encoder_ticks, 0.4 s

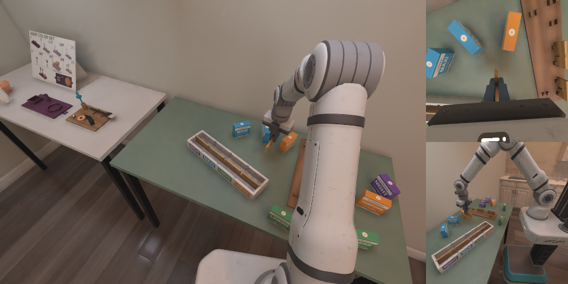R joints 0 40 96 -2 41 30, 639 -5 949, 5 -3 -100, -48 -88 0, 7. Torso joints 558. Base. Camera 1 162 1588, 67 10 -74, 15 -99 0
2047,2499,3145,2021,2516,2395,7,558,0,0,2048

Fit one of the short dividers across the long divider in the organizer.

1925,2473,3205,2000,2479,2583,0,558,0,0,2048
